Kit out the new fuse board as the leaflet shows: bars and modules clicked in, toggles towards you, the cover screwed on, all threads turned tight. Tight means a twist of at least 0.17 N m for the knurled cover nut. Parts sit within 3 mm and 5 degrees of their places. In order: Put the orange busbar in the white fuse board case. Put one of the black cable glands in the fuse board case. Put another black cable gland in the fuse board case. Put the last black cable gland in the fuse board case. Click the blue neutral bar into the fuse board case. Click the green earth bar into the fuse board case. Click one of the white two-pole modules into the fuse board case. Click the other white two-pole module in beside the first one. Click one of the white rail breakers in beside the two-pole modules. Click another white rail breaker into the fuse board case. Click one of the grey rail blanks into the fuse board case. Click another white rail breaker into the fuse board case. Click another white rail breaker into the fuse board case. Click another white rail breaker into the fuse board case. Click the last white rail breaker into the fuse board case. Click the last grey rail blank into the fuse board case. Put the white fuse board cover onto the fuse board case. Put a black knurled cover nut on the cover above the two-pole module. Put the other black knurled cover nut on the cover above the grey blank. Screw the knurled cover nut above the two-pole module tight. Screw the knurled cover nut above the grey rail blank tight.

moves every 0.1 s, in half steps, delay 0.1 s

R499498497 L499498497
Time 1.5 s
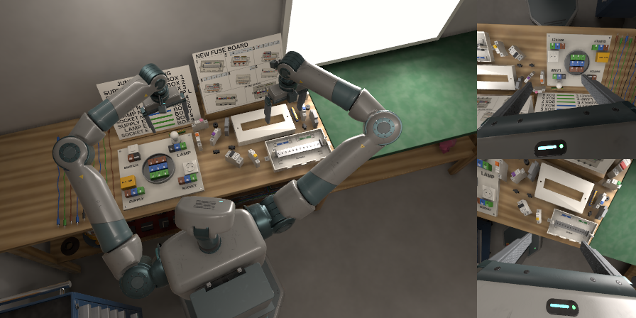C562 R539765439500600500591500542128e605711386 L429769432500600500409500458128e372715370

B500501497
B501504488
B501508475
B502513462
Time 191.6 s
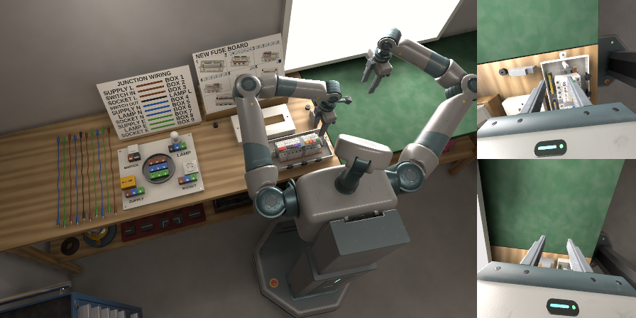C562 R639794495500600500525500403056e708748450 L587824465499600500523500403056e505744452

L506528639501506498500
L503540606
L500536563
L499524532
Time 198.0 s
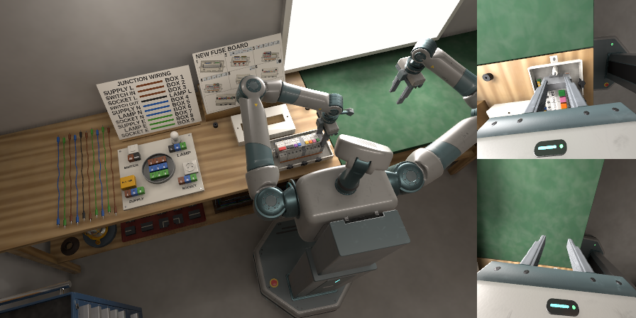C562 R668794481500600500525500403056e728754429 L590833452500600501525501403044e507747452

hold
R498496495
hold
hold
R497498497500500500524 L499496497500500500513
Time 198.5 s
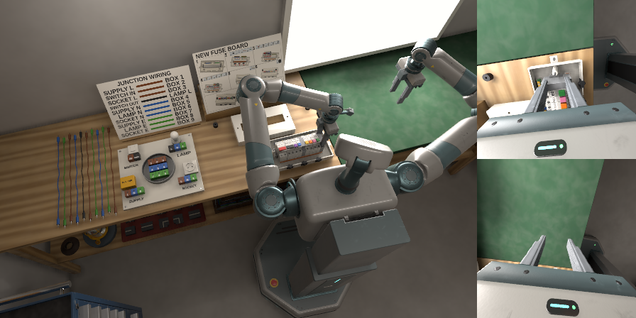C562 R668794481500600500525500403056e728754428 L590833452500600501525501403044e507747452

hold
hold
R496498498 L498498499
R480498500 L498482499
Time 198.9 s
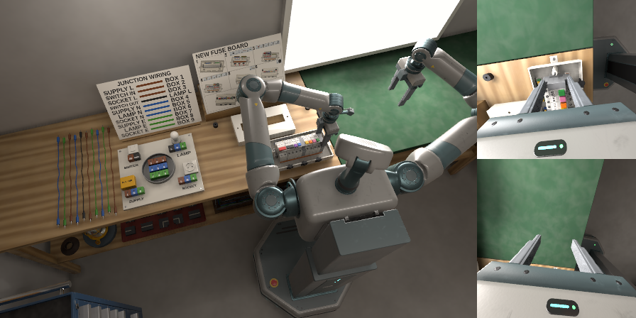C562 R668794481500600500525500403080e728754428 L590833452500600501525501403057e507746452

R455498503 L496464498
R413502506e457484556 L480446500
R374508510e434476579 L456442505
R347524513e416480595 L417456512
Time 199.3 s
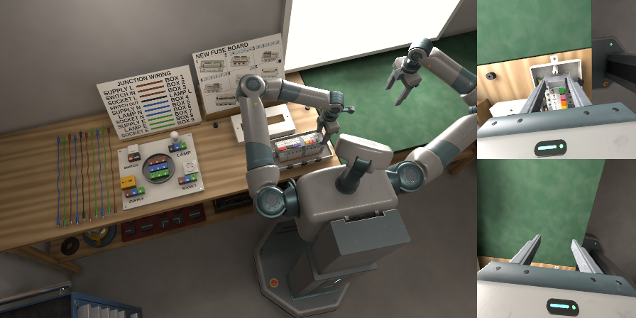C562 R660794482500600500525500403080e723752435 L589828452500600501525501403057e504743451

R331540515e403486602 L381474519
R326554516 L353490525
R324564515 L339496527
R324566515 L334498528e347512440
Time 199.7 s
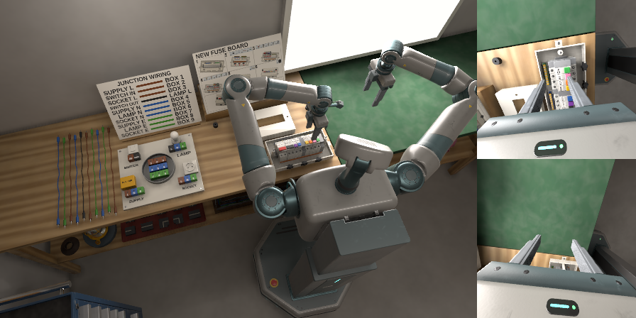C562 R635800484501600500525500403080e707750451 L571824455500600501525501403057e485742446

R324570515 L332498527e353512431
R325570513 L332498527e361512424
R324570515 L332500527e368514418
R324570515 L332500527e374516412
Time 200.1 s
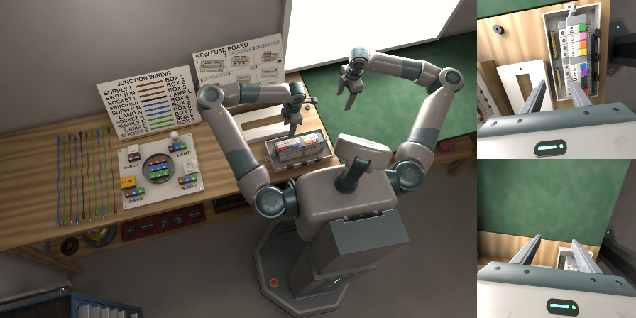C562 R608811487501600499525499403080e685753466 L545824460500600501525501403057e462743434

R324570517 L332500529
R326570516 L332498529
R331568515 L332498529
R356568513 L332498527
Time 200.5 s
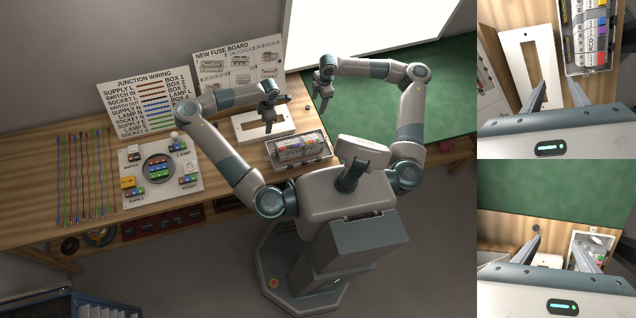C562 R581822490501600499525499403080e660758475 L519824465500600501525501403057e445747420

R387566511 L334504528499498502500e427520417
R430556507 L346522526
R464540504 L364544523
R488524502 L402560515
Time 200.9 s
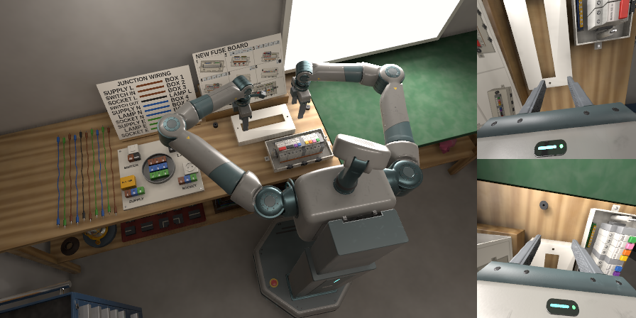C562 R563832491501600499525499403080e646763477 L494825470501600500525500403057e434751408

L438560508
L470542505
L487522501
hold
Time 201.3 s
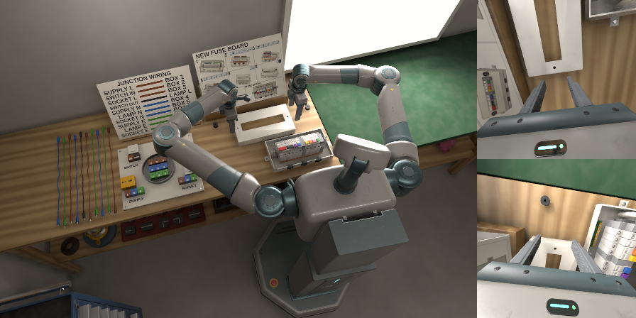C562 R562835492501600500525500403080e646764477 L483834471500600500525500403057e431755405

L501502498
hold
hold
hold
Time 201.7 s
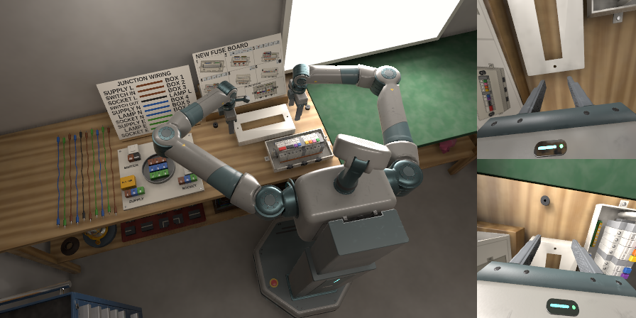C562 R562835492501600500525500403080e646764477 L483835471500600500526500403057e431755405

hold
R504498500 L504496500
L506496500
hold
R504498500
hold
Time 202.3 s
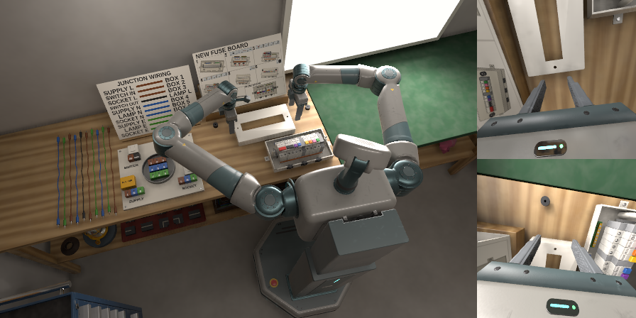C562 R562835492501600500525500403080e646764477 L484835472500600500526500403057e431755405

hold
hold
R503508497 L503508497500502500523
R504522495 L504522495
R504546495e499522502 L504546495
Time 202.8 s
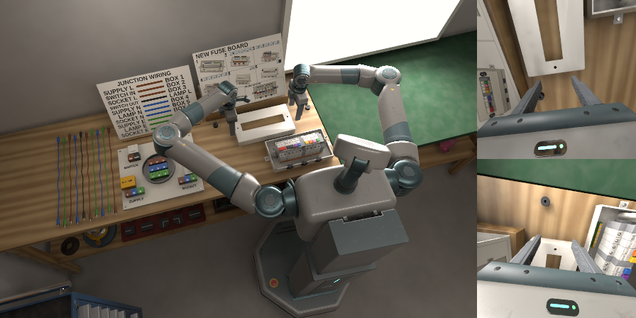C562 R563836492501600500525500403080e646765477 L484836472500600500525500403080e431756405

R504562495 L503562497
R503562497 L503562497
R502550496 L503550499
R497532497 L507530499500500500500e509510515
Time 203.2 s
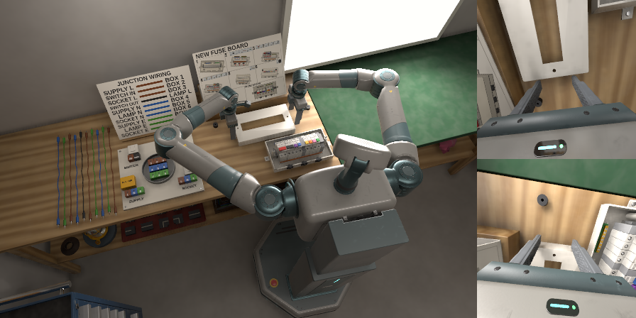C562 R563845492501600500525500403080e646769477 L484845471500600500525500403080e432761406

R491514496 L513514501
R489504495 L516502503
R489500495 L514498502
hold
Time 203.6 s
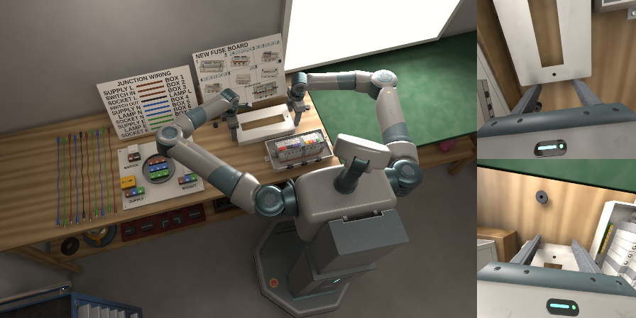C562 R562847491501600500525500403080e645771477 L485847472500600500525500403080e433760408

hold
hold
R495484496 L509484499
R499466493 L512464497
R512428481 L526428485
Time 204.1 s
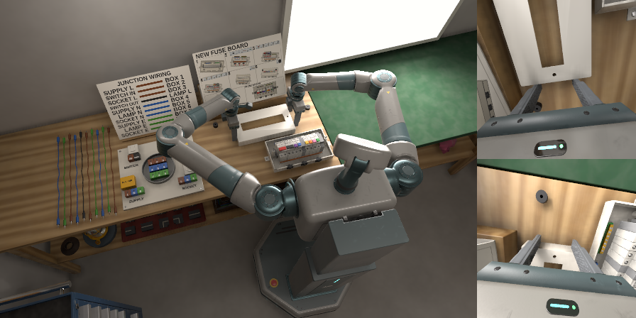C562 R562846491501600500525500403080e644770477 L485846472500600500525500403080e433760408

R533396464 L544394467
R560374441 L572374443
R584374420 L595372423e514434504
R598396407 L612396410e521438513
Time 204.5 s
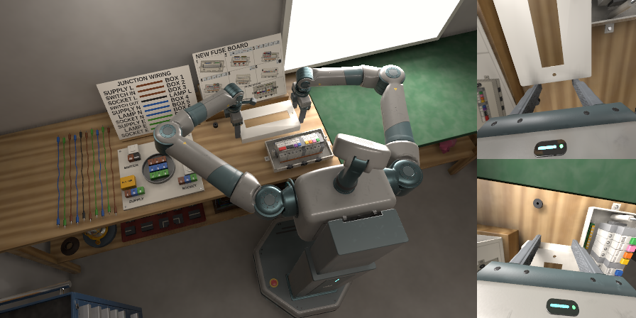C562 R569830485501600501525500403080e653761476 L493830465499600500525500403080e433752406

R607426400 L619426403e526448522
R609456396 L623458400e534460534
R610478394 L622478397
R606492397 L620494401
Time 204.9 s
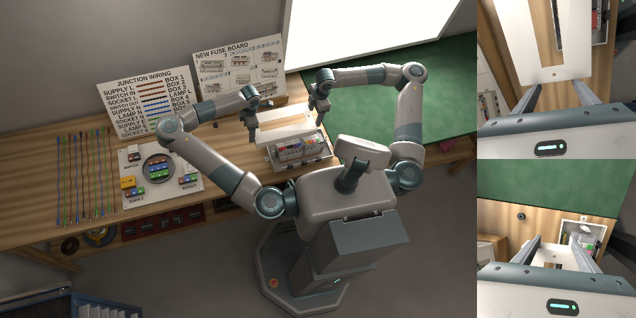C562 R586821470501600501525501403080e671755472 L510821450499600501525501403080e437745410

R601506404 L614506405
R582530420 L595530423
R558554440e554530480 L572554442
R533564462e531538489 L545564465
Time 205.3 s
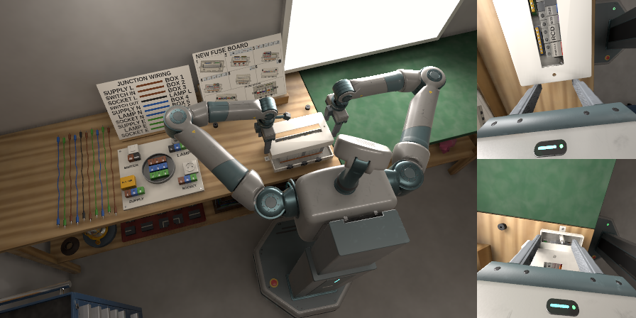C562 R601825457501600501525501403080e684758467 L525825438499600500525501403080e444744418

R513558479 L525558482
R501538487 L514538493
R497520492
hold
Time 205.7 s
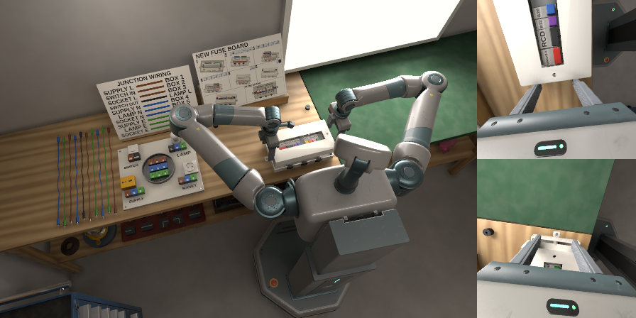C562 R603832455501600500525500403080e686762466 L527832435499600500525500403080e446749422

R495500496
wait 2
R493500497 L504502500
R493504497 L504506500
R493510497 L504510500
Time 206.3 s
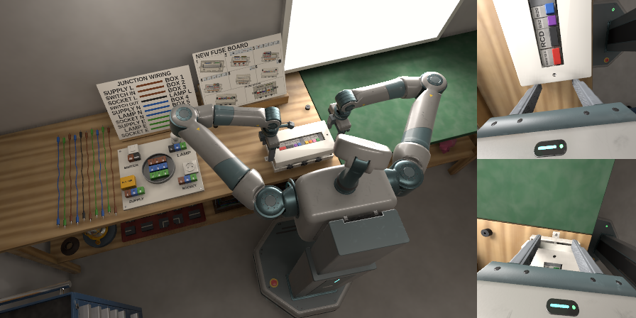C562 R603833455501600500525500403080e686763466 L527833435499600500525500403080e446750422

R493512497 L504512500
R493512497 L506510500
R494508498 L506508500
hold
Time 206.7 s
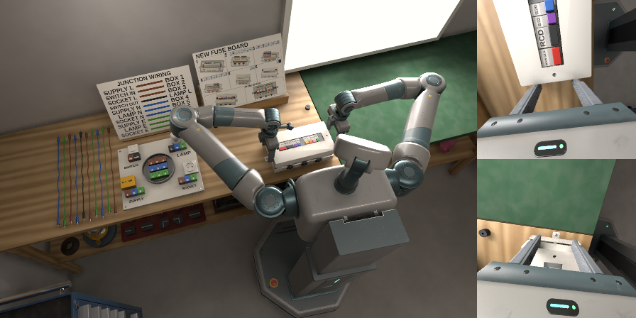C562 R603835455501600500525500403080e686764466 L527835435499600500525500403080e446751422

R493500497
L504500500
R493498495
hold
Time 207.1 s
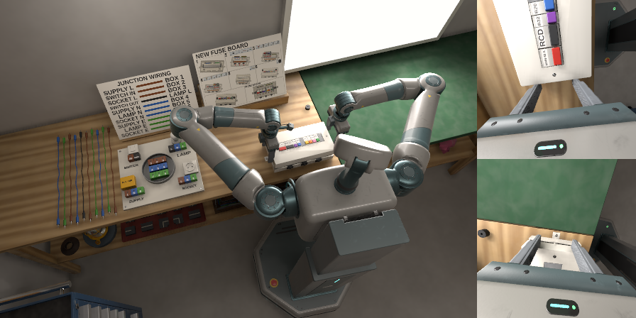C562 R603836455501600500525500403080e686765466 L527836435499600500525500403080e445752422

R495500496 L507500499
R494504498 L506504500e505498504
R494510498 L506510500
R494516498 L506514500
R494518498 L506518500
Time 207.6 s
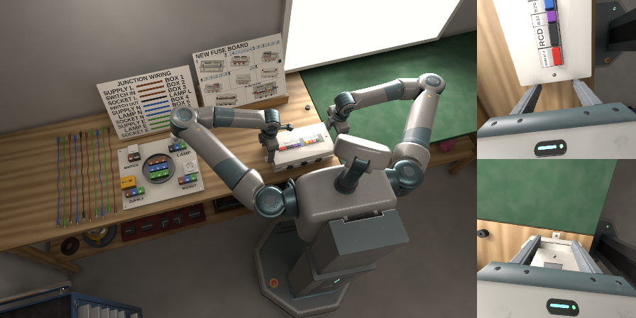C562 R603837455501600500525500403080e686766466 L527837435499600500525500403080e446752422

R494518498 L506518500
R494514498 L506514500
L506508500
hold
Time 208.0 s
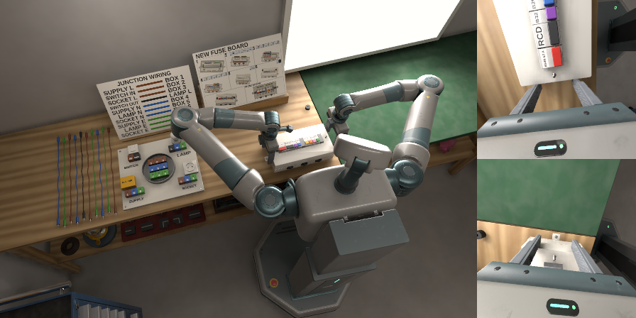C562 R603840455501600500525500403080e686767466 L527840435499600500525500403080e446753423

hold
hold
R503504499 L499504497501500498460
R509502499 L493500497501500498460
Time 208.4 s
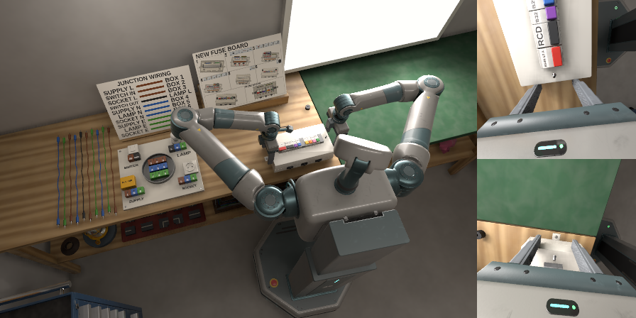C562 R603840455501600500525500403080e686768466 L527840436500600500525500403068e445754423

R511486500 L489486495498502499467
R509462499 L484462502500508500500
R501424498 L468430519500522500500
R496394498e496430498 L446408540500538500500
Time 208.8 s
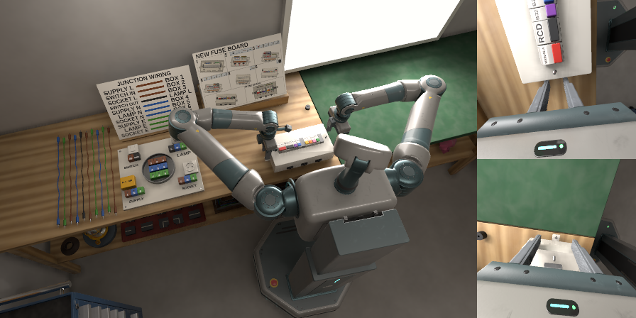C562 R604836455500600500525500403080e688765466 L525836436500600500521500402035e443752420

R491370496e490412498 L417412563500558500500
R487364495e486408496 L397432580500574500500
R490382493 L383458592500584500500
R493412495 L377480596500590500500e461512449
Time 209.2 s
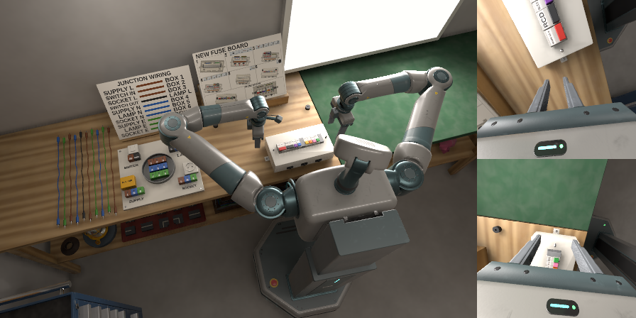C562 R602816455500600500525500403080e686752465 L511824447501600499487500401035e435748409

R499448497 L374492599502592501500
R501474498 L374496599502592501500
L374498599501592503500
L374502599501592503500
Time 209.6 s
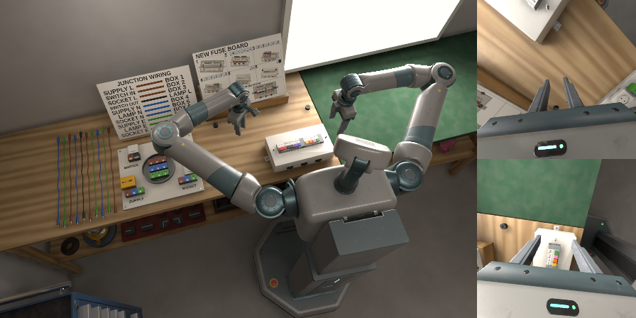C562 R602810455500600500525500403080e686748465 L491823463501600499442500418035e431751403

L374510599503592503500
L376524598504590502500e506524516
L388556590504582502500e509534521
L405582577502570501500e512542527
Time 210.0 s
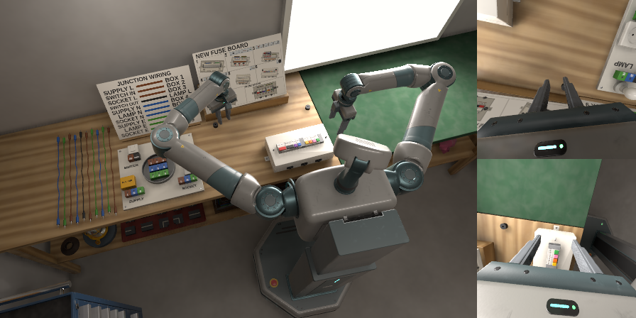C562 R602810455501600500525500403080e686748465 L472826478501600499411501454035e431754404

L432588552501550503500
L461576531503530503500
L483550515
L496526505
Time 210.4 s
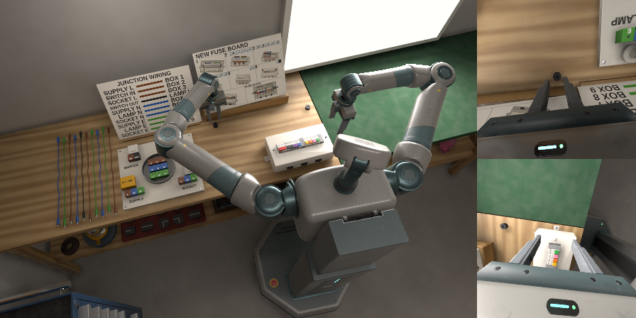C562 R602810455501600500525500403080e686748464 L464839485501600499403500474035e432760406

hold
hold
hold
L501500498500500500500
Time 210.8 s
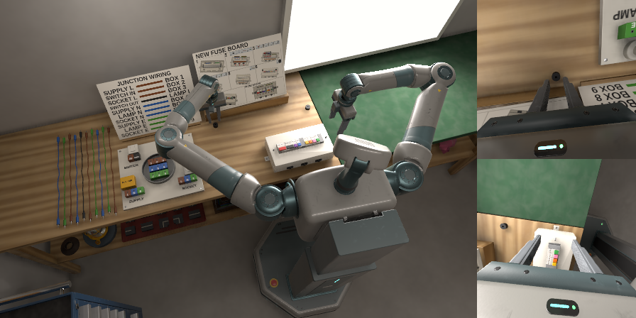C562 R602810455501600500525500403080e686748464 L463840485500600500403500475035e432761407

L501498498
hold
L503500499
L503514499
L503532499
L501546498
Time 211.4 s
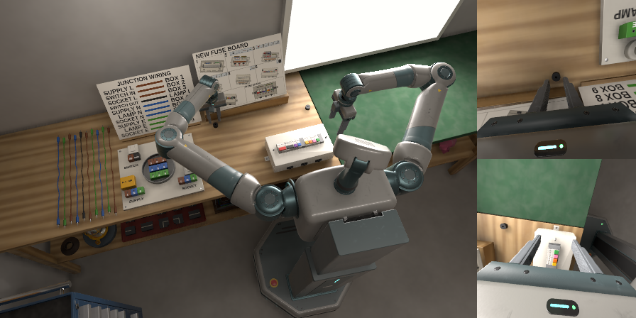C562 R602810455501600500525500403080e686748464 L463842485500600500403500475035e432762407

L502550496
L501538498
hold
hold
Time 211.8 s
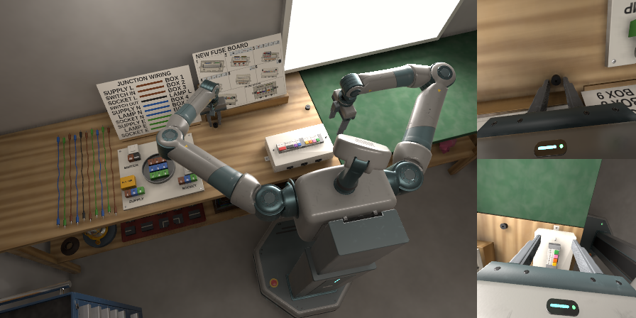C562 R602810455501600500525500403080e686748464 L463849485500600500403500475035e432765407

hold
hold
L502498496500500500465
hold
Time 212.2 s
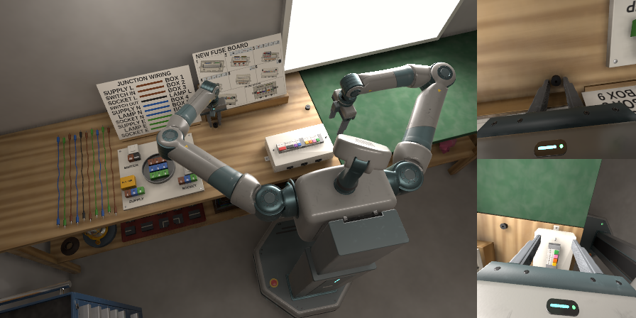C562 R602810455501600500525500403080e686748464 L463849485500600500403500475024e432765407

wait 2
L503496499
L503484499
L503468499
L509442493500494500500
